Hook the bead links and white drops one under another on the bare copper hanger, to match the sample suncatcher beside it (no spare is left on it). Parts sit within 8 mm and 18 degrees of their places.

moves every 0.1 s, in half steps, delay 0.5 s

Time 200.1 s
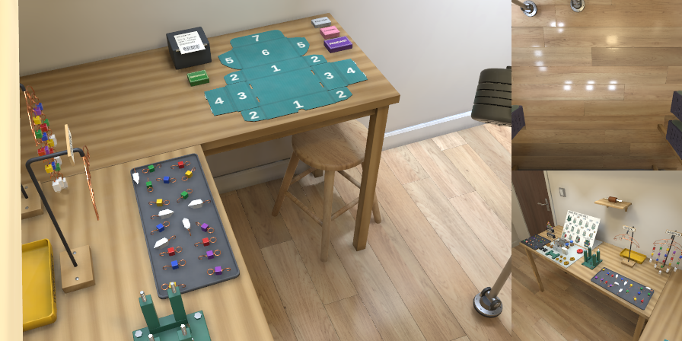C545 R662679380500600500530500405120e599648437

hold
B503499500
B510496500
B519492500
B529488500
B538485500
B546482500
B551479500
B557477500
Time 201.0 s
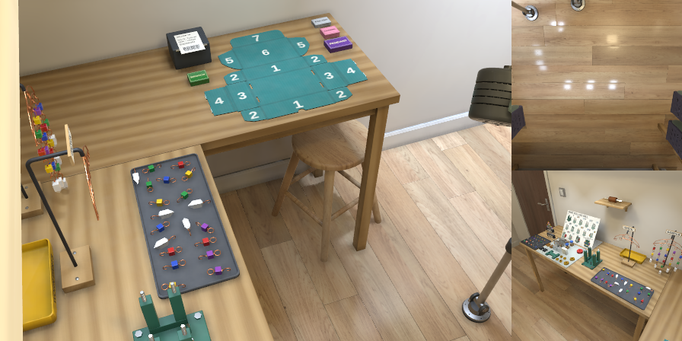C545 R658679380500600500530500405120e594648437

B562475500
B563475500
B562475501
B561475501
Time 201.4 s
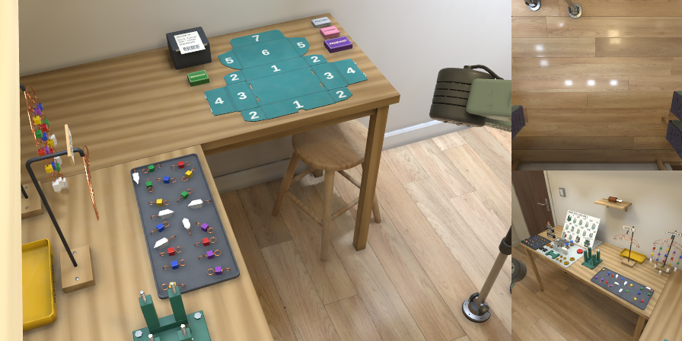C545 R641679381500600500530500405120e581648438

B561475500
B557477500
B552480500
B545482500
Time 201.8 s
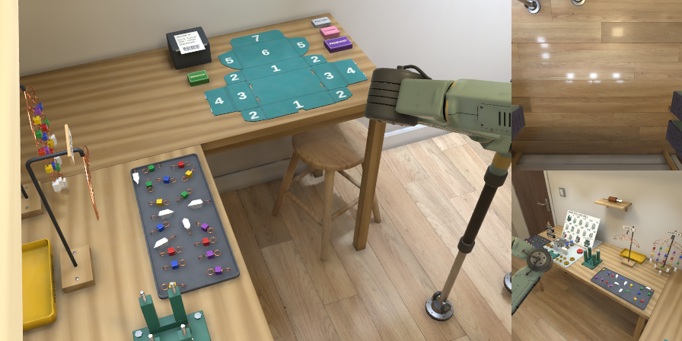C545 R612680383500600500530500405120e552648440

B536485500
B528489500
B519493500
B509496500
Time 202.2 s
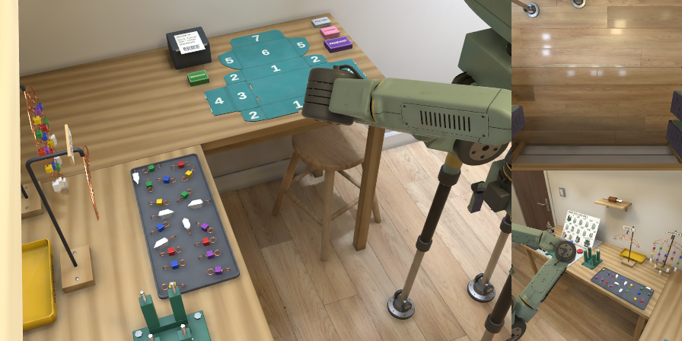C545 R585680385500600500530500405120e525648442

hold
hold
hold
hold
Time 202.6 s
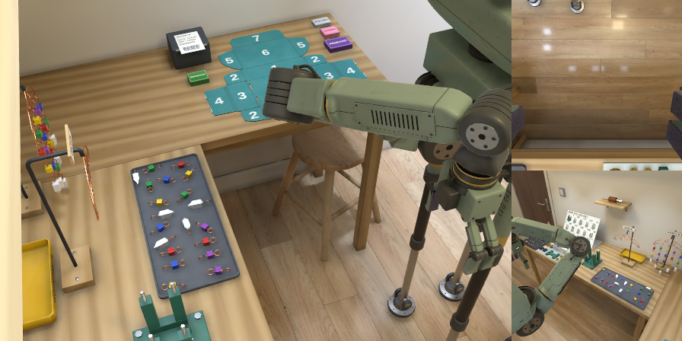C545 R569679387500600500530500405120e507648444

hold
hold
R497496497497500497460
R493488493493502493460
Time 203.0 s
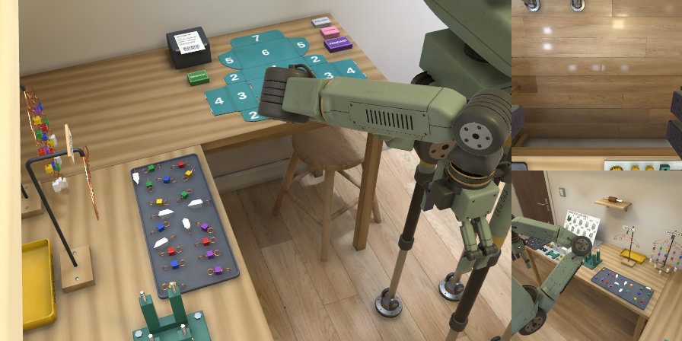C545 R568679387500600500530500405120e505648444

R482472484486506483460
R472452474477508472460
R461432465467510462460
R450418462459512456460
R445408462455512455460
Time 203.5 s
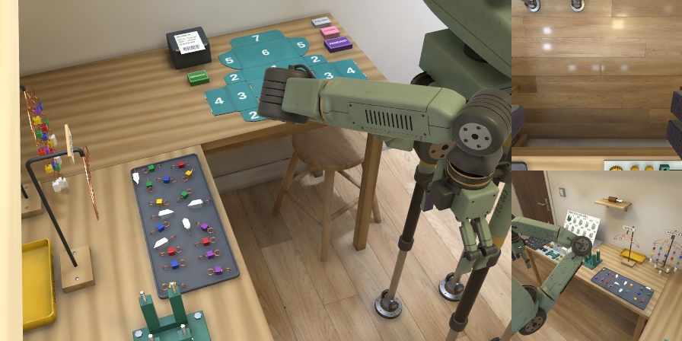C545 R568679387501600499530499405119e504648444

R442402464453510456460
R442402467455510458460
R440400469453510459460
R440398469452508460467
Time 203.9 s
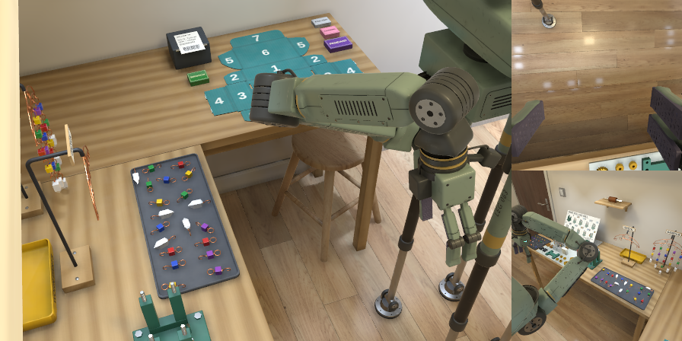C545 R562669381520596483523478405089e499656451

R440400471453508462500
R439398473453508462500
R437398474453508462500
R438398476453508462500
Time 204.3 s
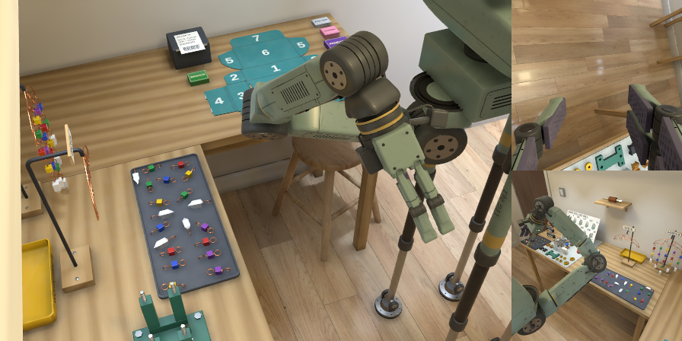C545 R550649374546575451503444417052e494670458

R436398475453508462500
R436400478453506462500
R433398478452508460500
R431400480453508459500
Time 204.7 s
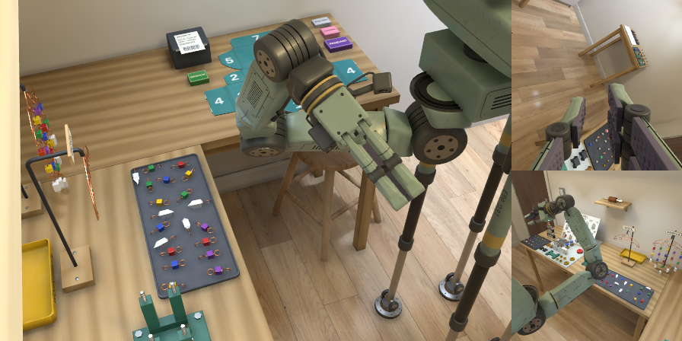C545 R535624367559533427476421444019e493683456

R430402484453508459500
R430408489455508458500
R428410494453510456500
R425416499452512455500
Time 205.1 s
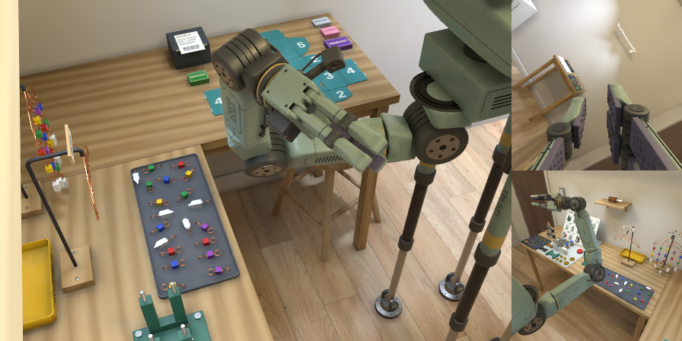C545 R523605363560496420453417470019e493689451

R423424503453512453500
R420434512453510451500
R419442519455512449500
R420456526456512448500
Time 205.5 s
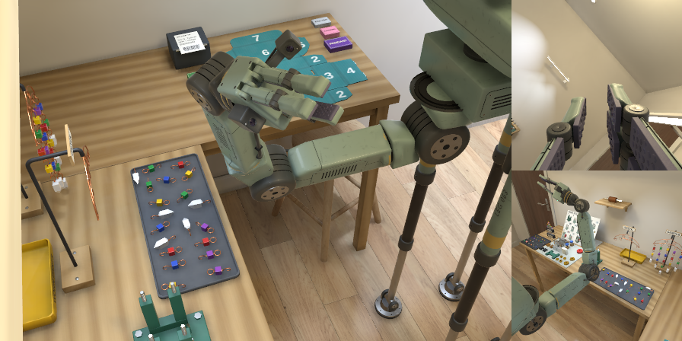C545 R507585360547453425429430499019e496695440

R418468533455512446500
R418486536456512445500
R421500539459510445500
R424514544461510444500e538498447
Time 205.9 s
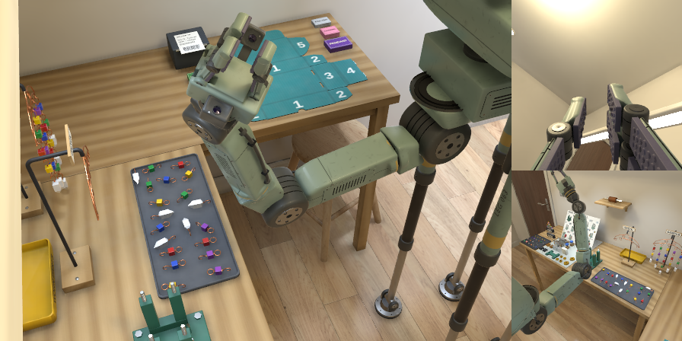C545 R490568361520419444411461524019e501699427

R428528546461508441500e538492450
R435542548462508442500
R442556546464506441500
R448570547464506441500
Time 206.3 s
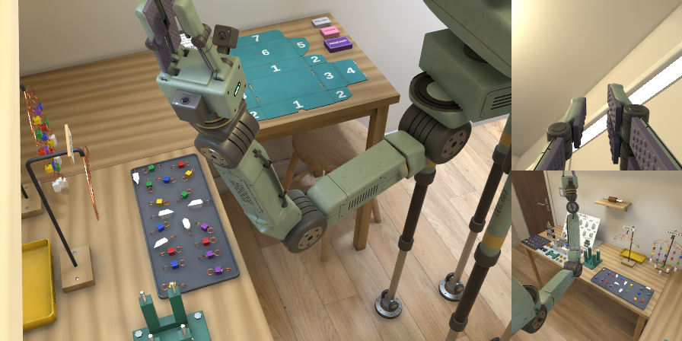C545 R472562367482406471408506538019e509701414

R455580545464504441500
R463590543464504441500
R470598542464502441500e546476459
R478604540463502444500e546476462
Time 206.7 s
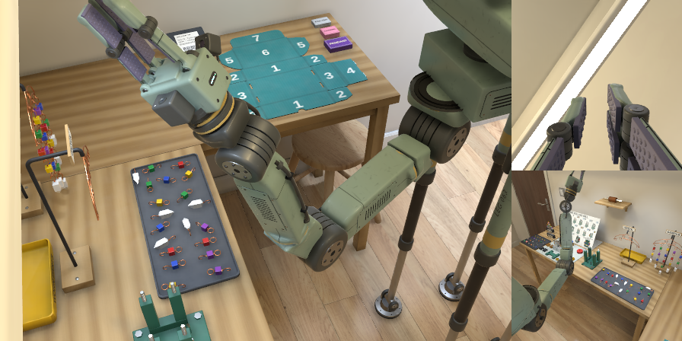C545 R455568377443418498423553535019e517701403

R485608539463504444500
R490610539462504445500
R496614539461506446500
R500610541462508448500
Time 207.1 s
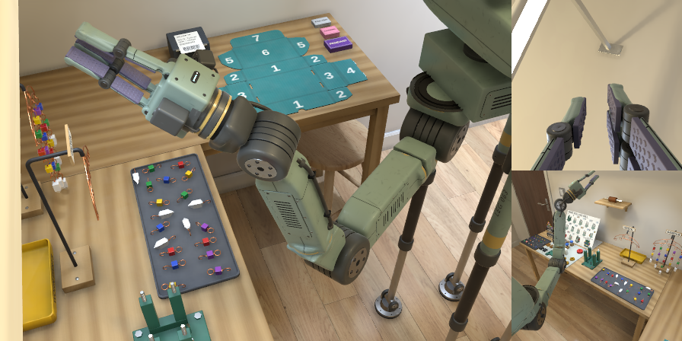C545 R445585386414451517455587519019e526699395

R503610541460508449500e519470488
R504610543460510452500
R506610541462514454500
R506610541465518454500
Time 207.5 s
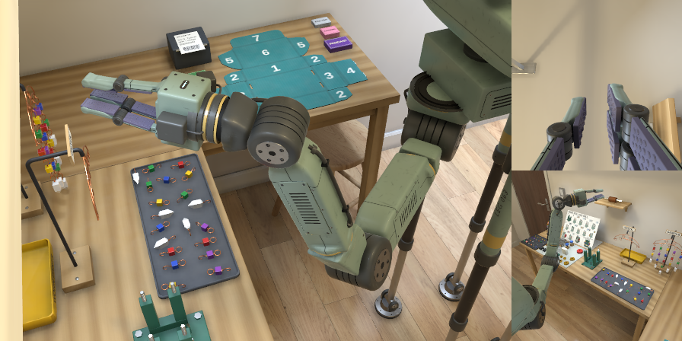C545 R440612396404501527498600491019e535694388

R506612541465518454500e490482507
R506612541466520455500e490480507
R504608540469522458500e497472503
R502608537473524460500e501466501
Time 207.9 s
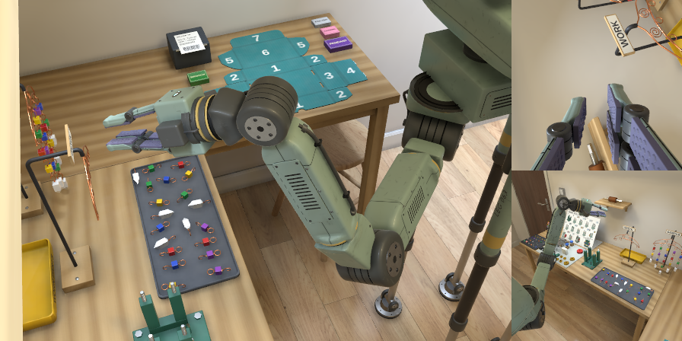C545 R441633404411537527528590466019e538690386

R502610537476526460500e504456502
R502608534479526460500e494458508
R500608533480526461500e484462515
R499610534483526461500e472468523
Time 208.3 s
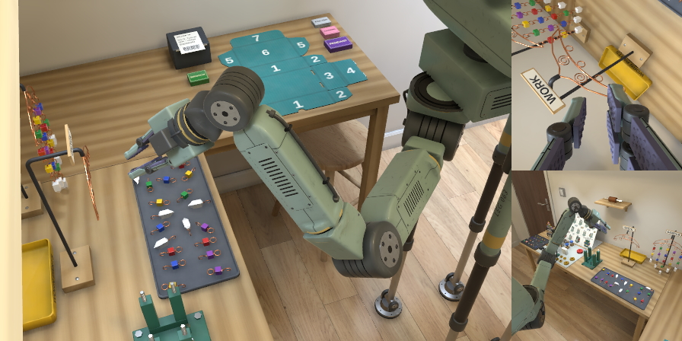C545 R442660414436573522549562438019e536685387

R496608531484524463500e462480530
R495602530485522464500e455484537
R495598530487522466500e449492542
R494584525490520471500e454502541
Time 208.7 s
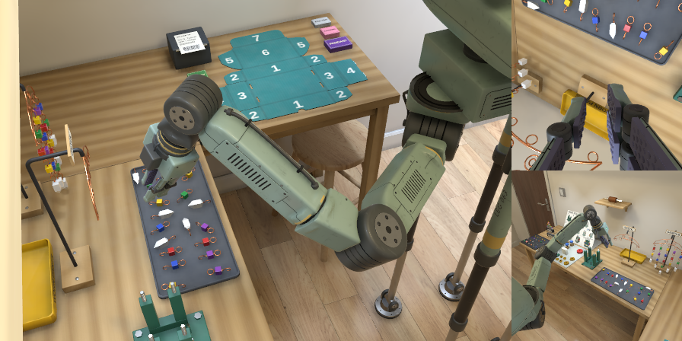C545 R442680421461590518550537422019e536679388

R495568521489516477500e461502537
R497542514493510487500e472494526
R498520507496504493500e487490515
R499506501e497492506
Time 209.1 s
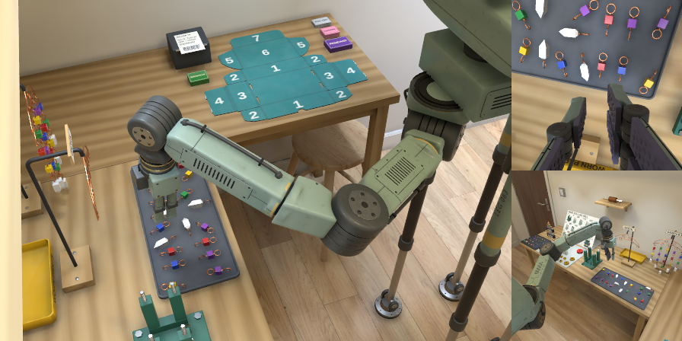C545 R442704427491599511542514410019e528673394

hold
hold
hold
R500504500
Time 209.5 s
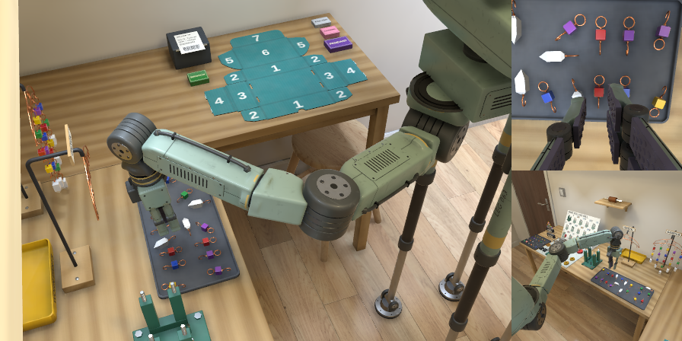C545 R441719432509599504532500405019e519673402

R500510497
R502522496500502500500
R500534494
R500540497
R500544497
